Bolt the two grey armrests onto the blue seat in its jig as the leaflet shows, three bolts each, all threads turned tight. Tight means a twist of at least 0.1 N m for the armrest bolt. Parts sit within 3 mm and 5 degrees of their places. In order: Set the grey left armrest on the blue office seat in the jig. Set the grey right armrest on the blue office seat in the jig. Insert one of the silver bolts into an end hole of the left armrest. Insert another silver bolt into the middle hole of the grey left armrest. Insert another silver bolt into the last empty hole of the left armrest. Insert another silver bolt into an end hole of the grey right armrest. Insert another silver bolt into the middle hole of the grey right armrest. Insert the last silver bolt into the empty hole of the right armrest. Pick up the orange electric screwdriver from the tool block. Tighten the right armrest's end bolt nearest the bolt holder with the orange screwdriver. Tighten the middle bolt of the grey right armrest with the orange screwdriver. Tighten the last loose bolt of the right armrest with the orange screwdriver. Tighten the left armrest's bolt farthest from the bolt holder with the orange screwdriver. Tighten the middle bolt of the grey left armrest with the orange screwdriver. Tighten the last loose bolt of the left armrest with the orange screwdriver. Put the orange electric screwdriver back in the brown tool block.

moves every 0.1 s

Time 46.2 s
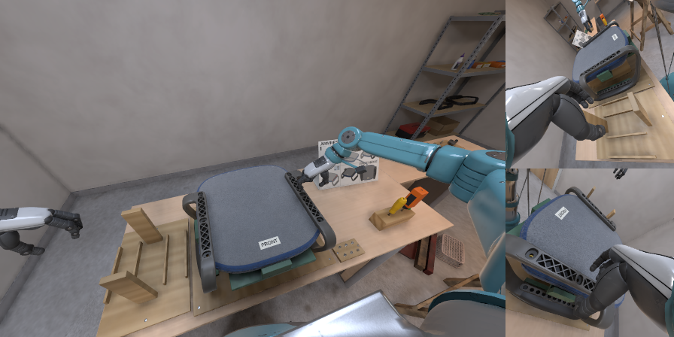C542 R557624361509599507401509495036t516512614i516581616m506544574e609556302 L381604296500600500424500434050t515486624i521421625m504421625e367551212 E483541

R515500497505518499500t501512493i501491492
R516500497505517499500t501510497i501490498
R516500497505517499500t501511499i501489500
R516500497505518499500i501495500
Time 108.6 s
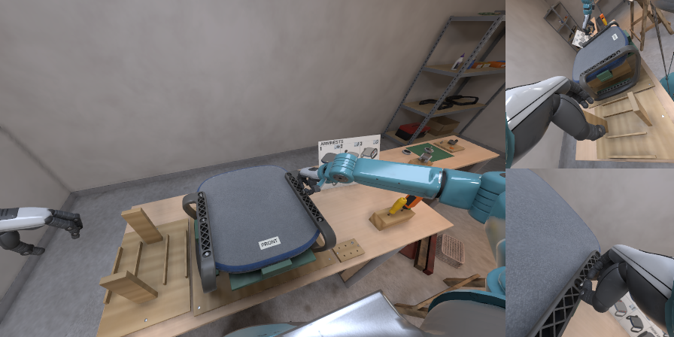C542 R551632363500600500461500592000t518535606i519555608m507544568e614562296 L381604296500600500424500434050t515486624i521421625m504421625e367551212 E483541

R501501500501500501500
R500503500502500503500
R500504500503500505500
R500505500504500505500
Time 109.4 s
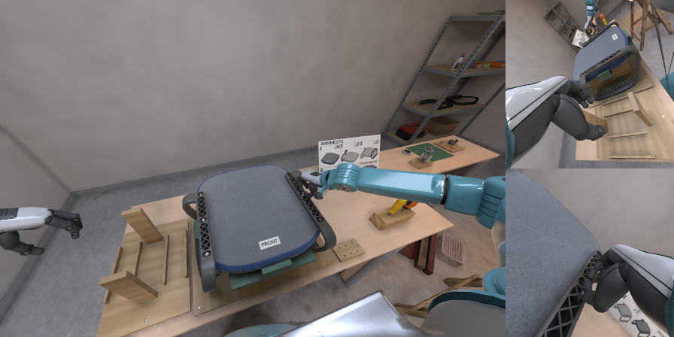C542 R551636363492600506461492592000t518535606i519555608m507544568e615563294 L381604296500600500424500434050t515486624i521421625m504421625e367551212 E483541

R500507500
R500503500
hold
hold
Rt500501500
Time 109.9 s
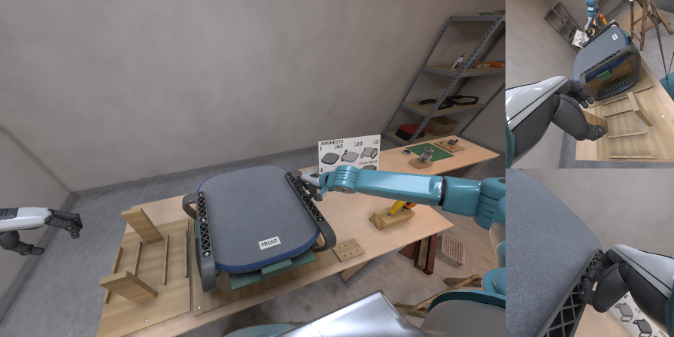C542 R551638363492600506461492592000t518535606i519555608m507544568e615564294 L381604296500600500424500434050t515486624i521421625m504421625e367551212 E483541

Ri500499500
Rt500499500i500501500
Ri500502500
Rt500497500i500503500
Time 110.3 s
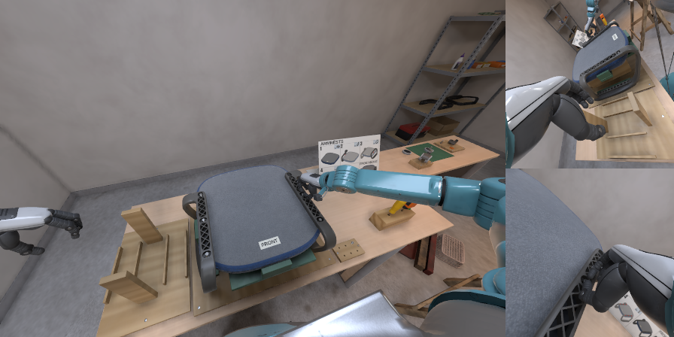C542 R551638363492600506461492592000t518534606i519556608m507544568e615564294 L381604296500600500424500434050t515486624i521421625m504421625e367551212 E483541

Ri499506500m500500502
Rt499499500m500500505
Ri500503499
hold
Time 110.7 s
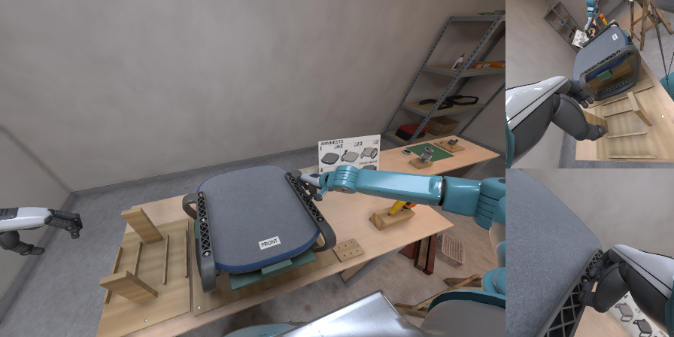C542 R551638363492600506461492592005t517532606i518562608m507543572e615564294 L381604296500600500424500434050t515486624i521421625m504421625e367551212 E483541

Rm499500502
hold
Rm500500501
hold
R500498500t500498500i499502500
R500489500
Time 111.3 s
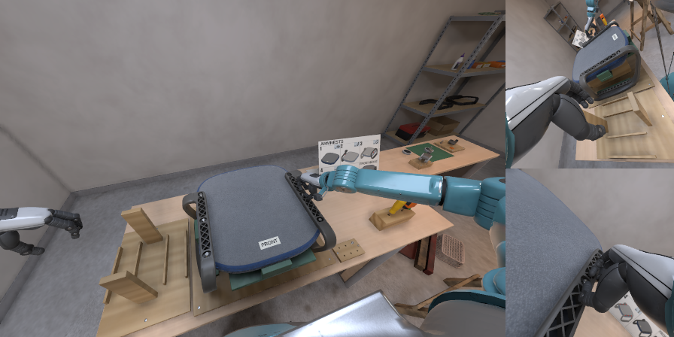C542 R551637363492600506461492592006t517532606i518562607m506543574e615564294 L381604296500600500424500434050t515486624i521421625m504421625e367551212 E483541

R502478500
R510470498501502497500
R519468495502504493500
R532479493502506489500
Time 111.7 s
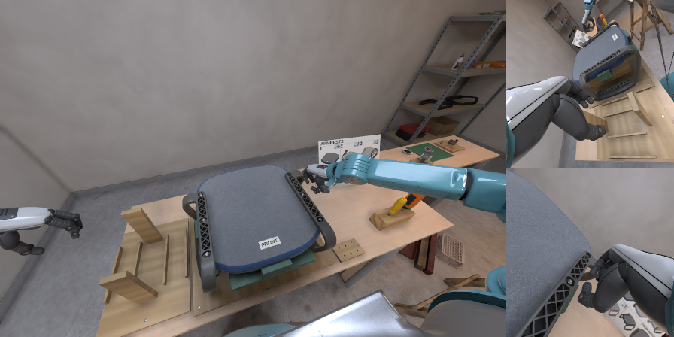C542 R557625362499600508465492593008t517531606i518564608m506543574e619558291 L381604296500600500424500434050t515486624i521421625m504421625e367551212 E483541

R541492491503507486500
R545500490503507485500
R546503490503508485500
R546507489503508487500
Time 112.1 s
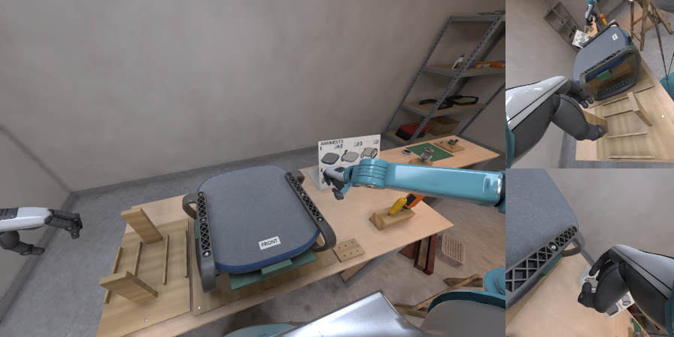C542 R577625358521597512474494596008t517531606i518564608m506543574e624553284 L381604296500600500424500434050t515486624i521421625m504421625e367551212 E483541

R546513488502507489500
R544520487500506493500
R541527486499504498500
R537533486499503503500
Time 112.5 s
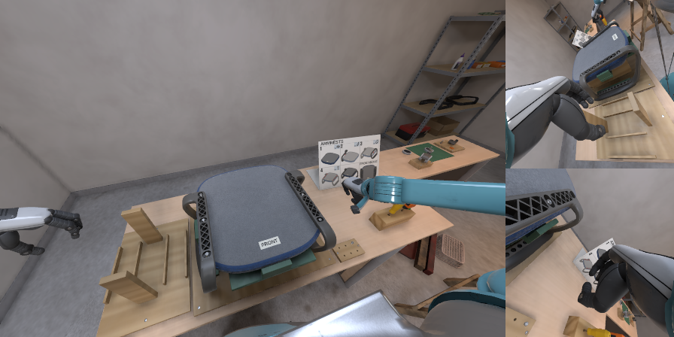C542 R596634353529595510481495598008t517531606i518564608m506543574e627549278 L381604296500600500424500434050t515486624i521421625m504421625e367551212 E483541

R533538485498502506500
R528541486497501509500
R525543486496500511500
R523544487496500512500
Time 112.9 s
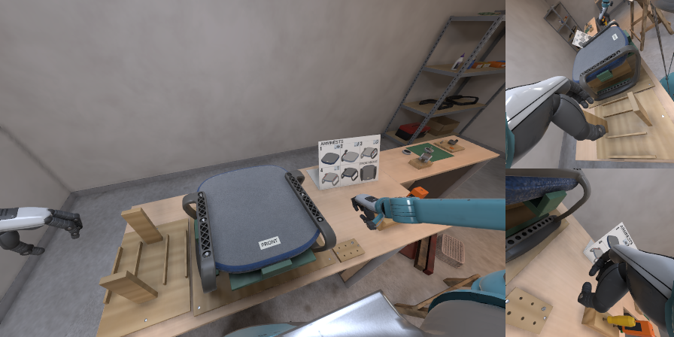C542 R608652347516599505483498598008t517531606i518564608m506543574e627551277 L381604296500600500424500434050t515486624i521421625m504421625e367551212 E483541

R522542488497500512500
R517537490497500509500
R511531492498500506500
R507527495499500505500
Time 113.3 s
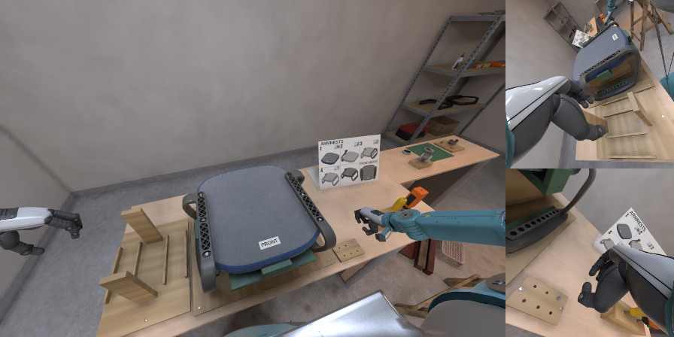C542 R613666343504600502482499598008t517531606i518564608m506543574e625559278 L381604296500600500424500434050t515486624i521421625m504421625e367551212 E483541

R506531496499500504500
R505539498
R505541497500501501500
R503532498
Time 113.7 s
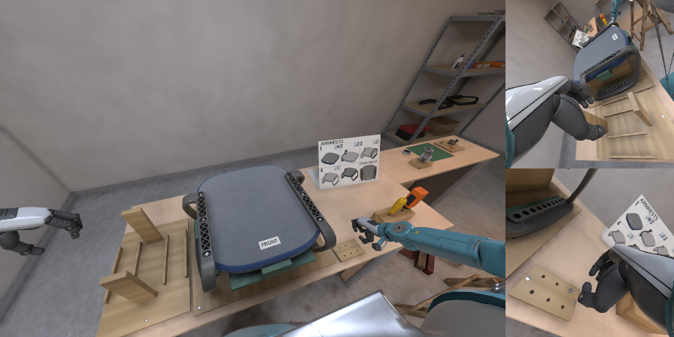C542 R616683341500600500483500599008t517531606i518564608m506543574e621578273 L381604296500600500424500434050t515486624i521421625m504421625e367551212 E483541

R502520499
R500509501
R500503501500500500500
R500500501
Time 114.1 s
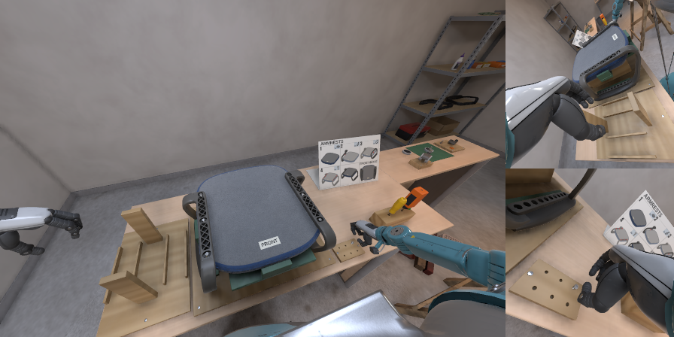C542 R616687341500600500483500599008t517531606i518564608m506543574e617586271 L381604296500600500424500434050t515486624i521421625m504421625e367551212 E483541

hold
hold
R500508501
R500517501
R500521500
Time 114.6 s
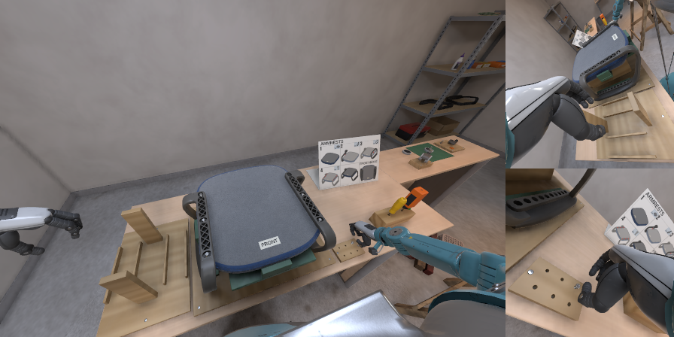C542 R616690342500600500483500599008t517531606i518564608m506543574e614590271 L381604296500600500424500434050t515486624i521421625m504421625e367551212 E483541

R500520499500500499500
R500516500
R500512500
R500506500
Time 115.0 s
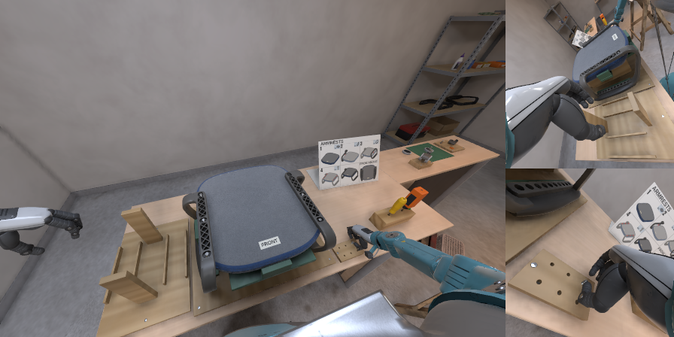C542 R616697341500600500483500599008t517531606i518564608m506543574e606597272 L381604296500600500424500434050t515486624i521421625m504421625e367551212 E483541

hold
R500500500
hold
Rt500503500i500497500
Rt500505500i500495500
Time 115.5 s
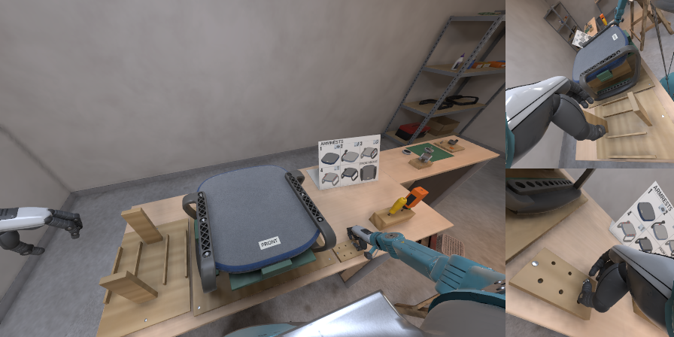C542 R616698341500600500483500599006t517532606i518562608m506543574e605598272 L381604296500600500424500434050t515486624i521421625m504421625e367551212 E483541

hold
Ri500495500
Ri500495500
Rt500501500i500495500
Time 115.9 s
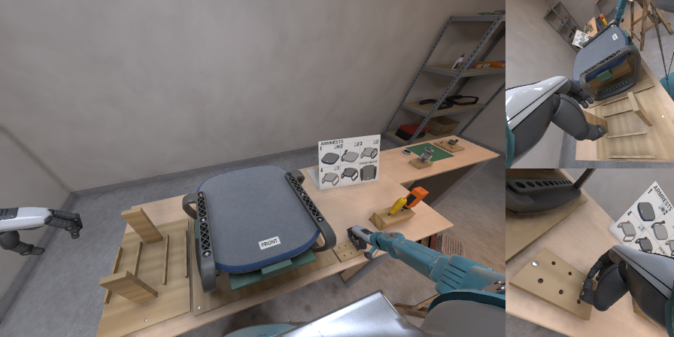C542 R616698341500600500483500599000t517535606i518557608m506543574e605598272 L381604296500600500424500434050t515486624i521421625m504421625e367551212 E483541

Rt500498500i500499500
Rt501500499i501498499m500500499
Ri501498498m500500497
Rt500503499i500497499
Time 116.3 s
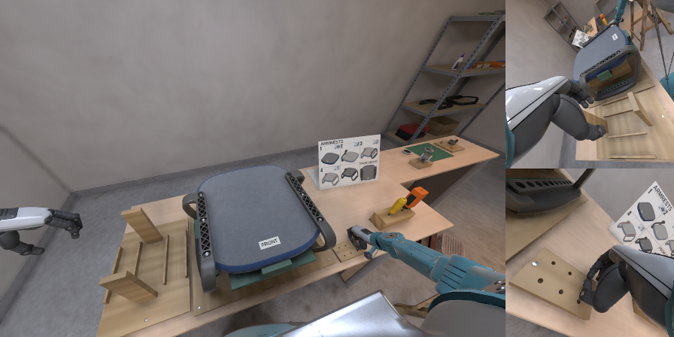C542 R616698341500600500483500599000t518534606i519555608m507544572e605598272 L381604296500600500424500434050t515486624i521421625m504421625e367551212 E483541

Rt500503499i500497499m500500497
Rm500500497
Rm500500497
R500498500m500500497
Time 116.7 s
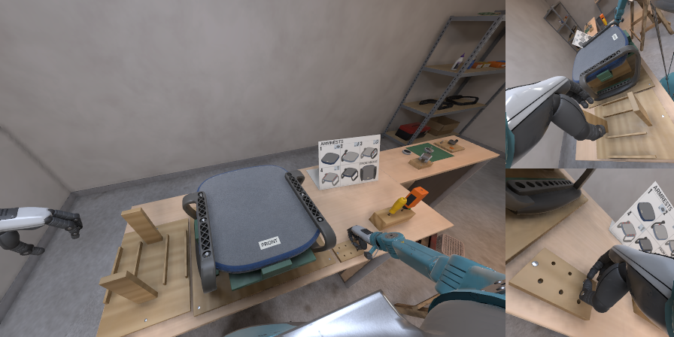C542 R616698341500600500483500599000t517534606i519555608m507544568e606598272 L381604296500600500424500434050t515486624i521421625m504421625e367551212 E483541

R501490500
R501479501
R500466500
R499457500
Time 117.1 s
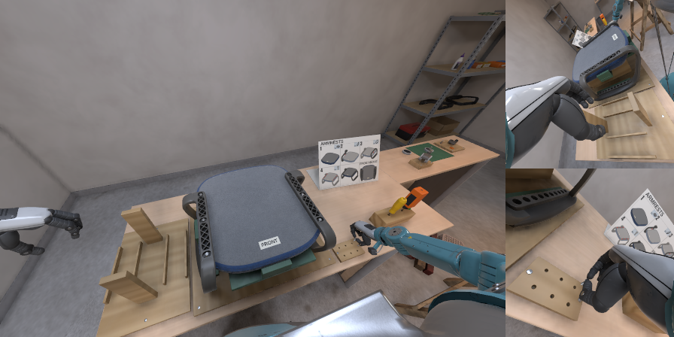C542 R616687342501600500483500599000t517534606i519555608m507544567e615588271 L381604296500600500424500434050t515486624i521421625m504421625e367551212 E483541

R496453501500500500500
R494453502501500500500
R494459503501500498500
R493468503500500497500
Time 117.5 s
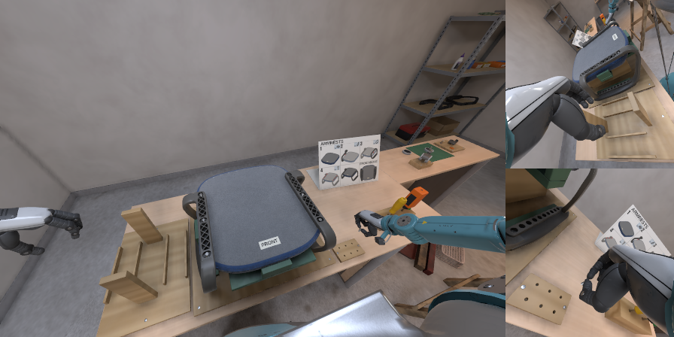C542 R614668343503600502483498599000t518535606i519555608m507544567e625564277 L381604296500600500424500434050t515486624i521421625m504421625e367551212 E483541

R494473503500500496500
R492474503501500495500
R486467508502500493500
R479460512503500490500
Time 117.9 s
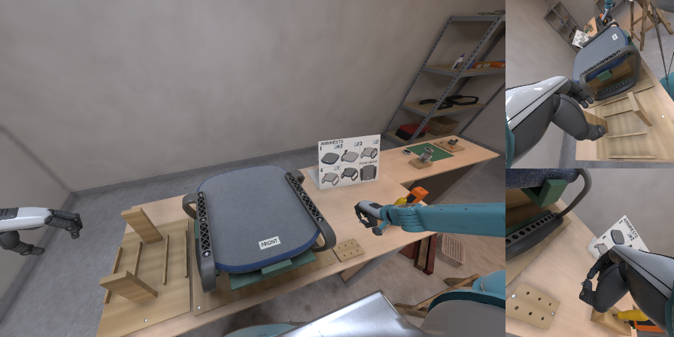C542 R609655346512599505484497599000t518535606i519555608m507544567e627553278 L381604296500600500424500434050t515486624i521421625m504421625e367551212 E483541

R475456513503500488500
R474456514503499487500
R472458517503499489500
R470461520502499491500
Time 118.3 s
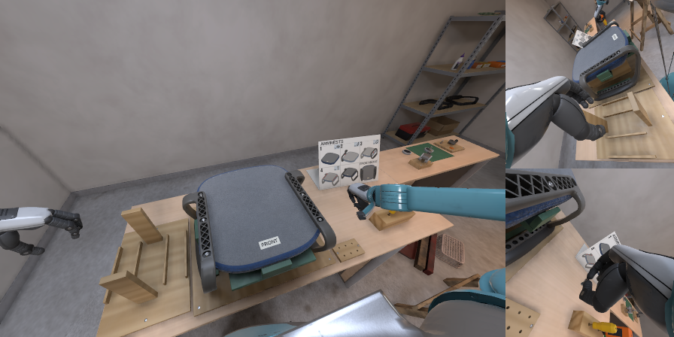C542 R598636353529595510482495598000t518535606i519555608m507544567e627549277 L381604296500600500424500434050t515486624i521421625m504421625e367551212 E483541

R466466523501498494500
R463472526500497497500
R460479528499496501500
R459486530498495505500
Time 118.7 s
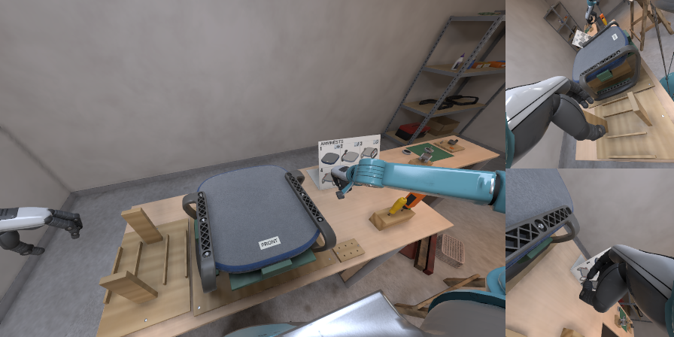C542 R582625364530595510477497597000t518535606i519555608m507544567e623553285 L381604296500600500424500434050t515486624i521421625m504421625e367551212 E483541

R459492532497495507500
R459496533497495509500
R458498533496495510500
R458498532496494510500
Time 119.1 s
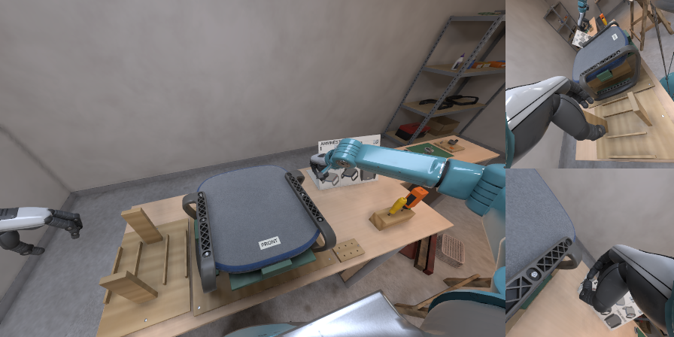C542 R563624377517598506470499595000t518535606i519555608m507544567e613560297 L381604296500600500424500434050t515486624i521421625m504421625e367551212 E483541

R458498532496494510500
R459499532497495510500
R462505530497495509500
R468513525497496507500
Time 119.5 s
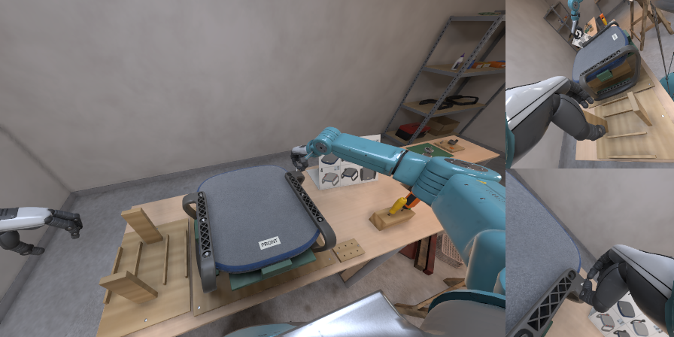C542 R546625390503600501463501593000t518535606i519555608m507544567e599565309 L381604296500600500424500434050t515486624i521421625m504421625e367551212 E483541

R480519516499498505500
R492521507
R499515501
hold
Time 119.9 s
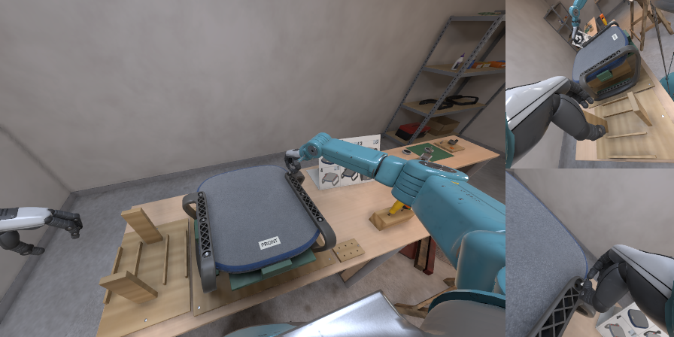C542 R542632393500600500462500592000t518535606i519555608m507544567e591569312 L381604296500600500424500434050t515486624i521421625m504421625e367551212 E483541

hold
hold
R500505500501500502500
R500510500501500503500
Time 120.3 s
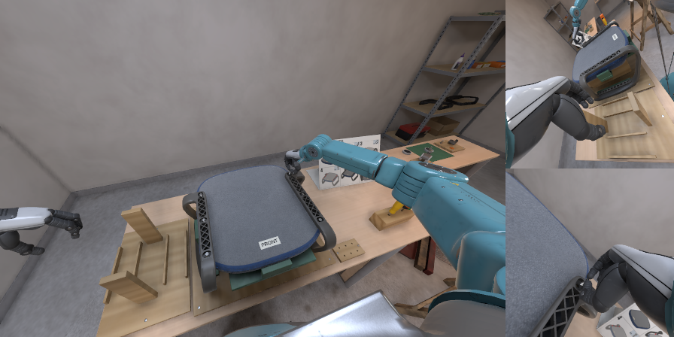C542 R542633393499600501462499592000t518535606i519555608m507544567e592570311 L381604296500600500424500434050t515486624i521421625m504421625e367551212 E483541

R500511500
R499509500500499501500
R499508500
R501507500
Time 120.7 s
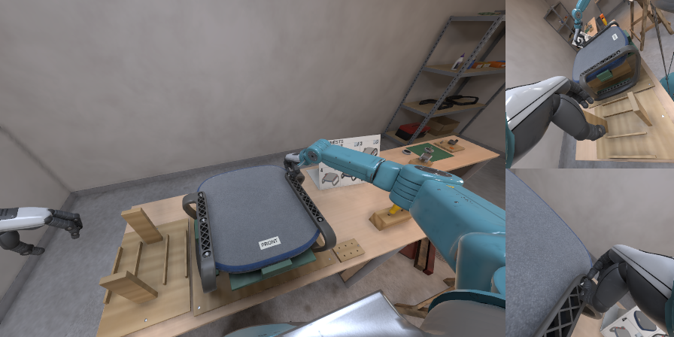C542 R542637393497600501461498592000t518535606i519555608m507544567e591572311 L381604296500600500424500434050t515486624i521421625m504421625e367551212 E483541

R501504500
hold
hold
Rt500502499i500498499
Rt500499500i500499500
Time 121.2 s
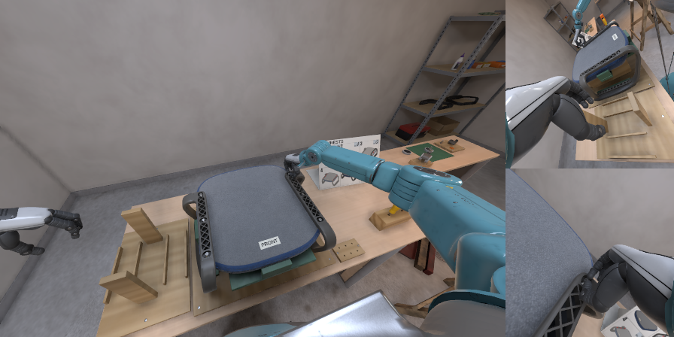C542 R542638393497600501461498592000t518535606i519555608m507544567e591572311 L381604296500600500424500434050t515486624i521421625m504421625e367551212 E483541

Ri500501500
Rt500498500i500502500
Rt500497500i499505500m500500501
Rt500498500i499506500m500499503
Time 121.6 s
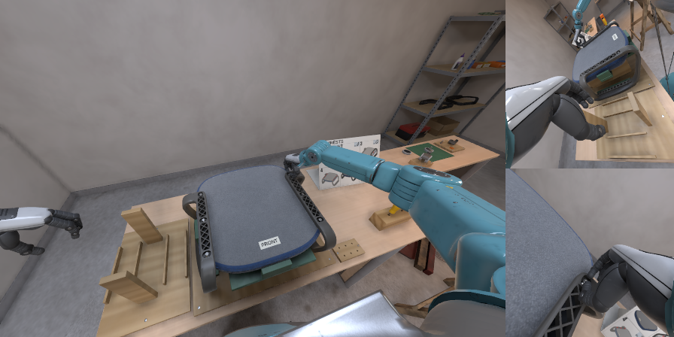C542 R542638393497600501461498592004t517532606i518558608m507543567e591572311 L381604296500600500424500434050t515486624i521421625m504421625e367551212 E483541

Rt500501500m500499504
Rt500501500
Rm500500502
Rm500500502
Rm500500502
Rm500500502
Rm500501502
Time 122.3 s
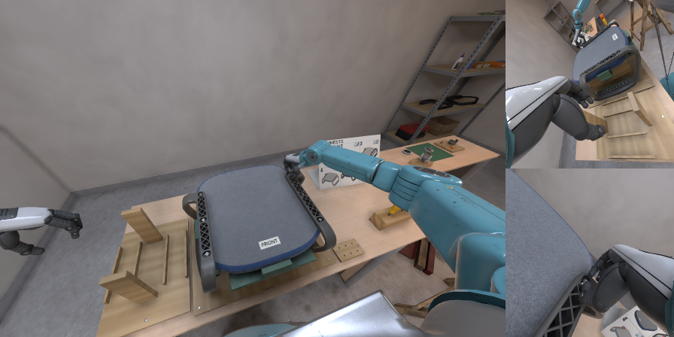C542 R542638393497600501461498592005t517533606i518562608m507542573e591572311 L381604296500600500424500434050t515486624i521421625m504421625e367551212 E483541

R500494500
R500483500
R501472497500499500500
R503464493500495500500
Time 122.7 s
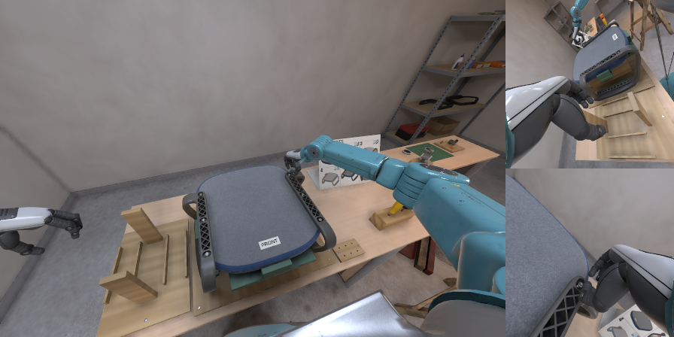C542 R542633393497600501461498592005t517533606i518562608m507543574e593569311 L381604296500600500424500434050t515486624i521421625m504421625e367551212 E483541

R505469487500490500500
R507483480500486500500
R508495476500483499500
R509500476500482500500
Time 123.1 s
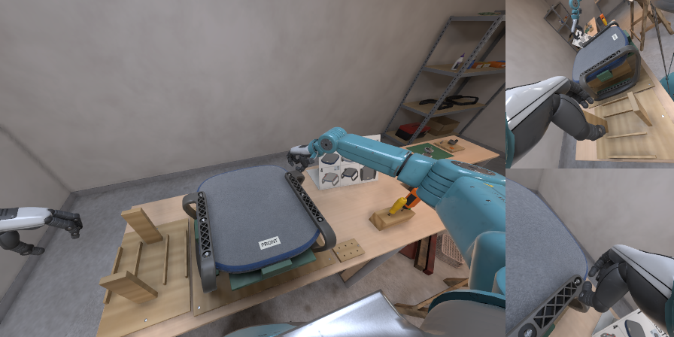C542 R545623385498600501444497583005t517533606i518562608m507543574e602565307 L381604296500600500424500434050t515486624i521421625m504421625e367551212 E483541

R509501476499482500500
R509501476499483500500
R509500476500482500500
R509500475500482500500e513493490
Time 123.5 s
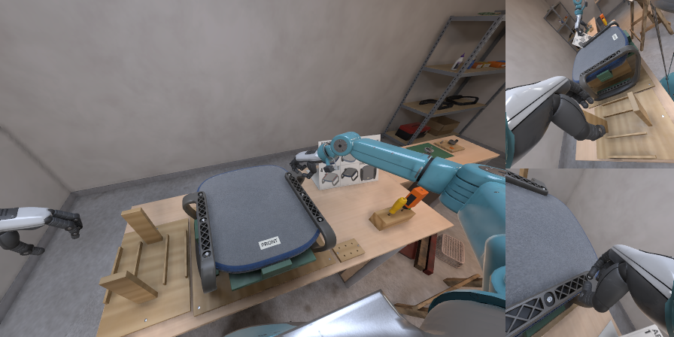C542 R549623374498600501424497565005t517533606i518562608m507543574e609564301 L381604296500600500424500434050t515486624i521421625m504421625e367551212 E483541

R509500475499482499500
R509501476499482499500
R509501476500482500500
R509501476500483500500
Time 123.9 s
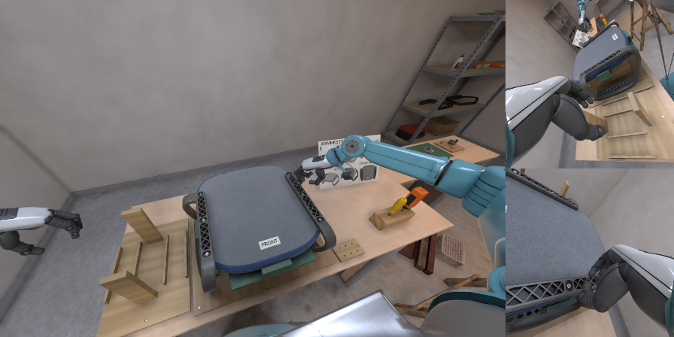C542 R553623364498600501410498543005t517533606i518562608m507543574e614561296 L381604296500600500424500434050t515486624i521421625m504421625e367551212 E483541

R510500476499483499500
R509500476499482499500
R509501476500482500500
R509501476500482500500
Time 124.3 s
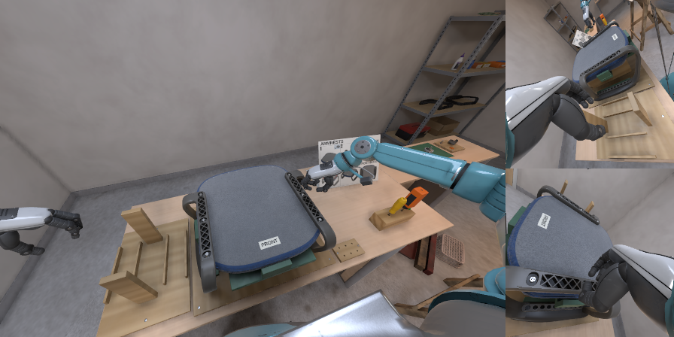C542 R556623355499600500402499521005t517533606i518562608m507543574e617560293 L381604296500600500424500434050t515486624i521421625m504421625e367551212 E483541

R509500475500482499500
R509500475499482499500
R509501476499483500500
R509501478500484500500
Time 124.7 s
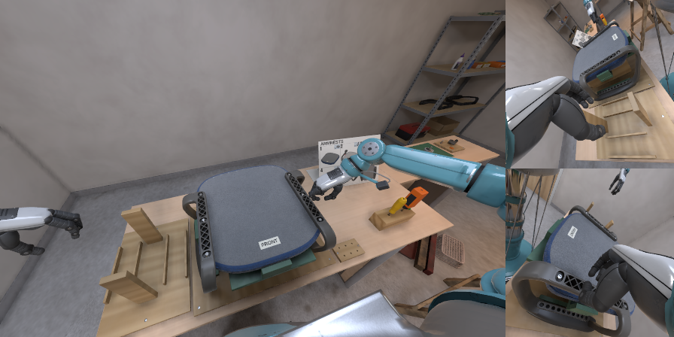C542 R560623344500600500400500494005t517533606i518562608m507543574e620558289 L381604296500600500424500434050t515486624i521421625m504421625e367551212 E483541

R508500481500486499500
R505500484499489499500
R503500490499493500500
hold
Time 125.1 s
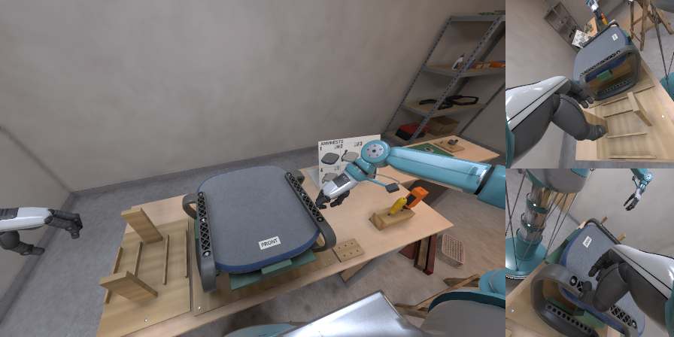C542 R563623336500600500403500475005t517533606i518562608m507543574e621556288 L381604296500600500424500434050t515486624i521421625m504421625e367551212 E483541

R500500500500499500500
hold
R500500500
B500498500
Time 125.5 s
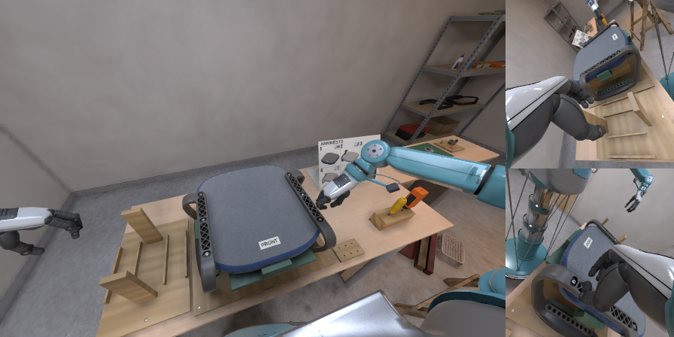C542 R563623336500600500403500474005t517533606i518562608m507543574e621557288 L381604296500600500424500434050t515486624i521421625m504421625e367551212 E483541

B500493500
B500485500
B500477500
B500469499
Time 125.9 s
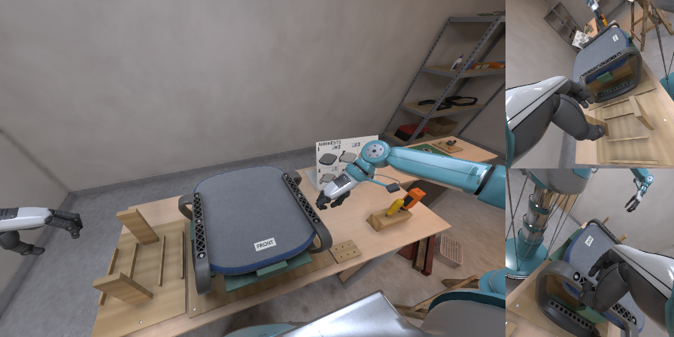C542 R564623336500600500403500474005t517533606i518562608m507543574e622556288 L382604296500600500424500434050t515486624i521421625m504421625e368551212 E483541

B500461499
B500455500
B500449500
B501444499
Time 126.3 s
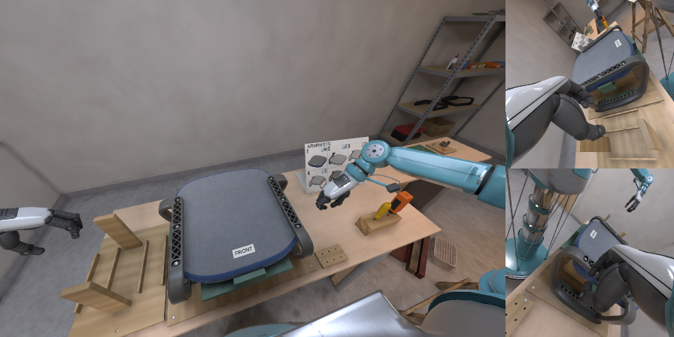C542 R563623336500600500403500474005t517533606i518562608m507543574e624556289 L381604296500600500424500434050t515486624i521421625m504421625e371551213 E483541

B501440499
B500437499
B500434499
B500431499
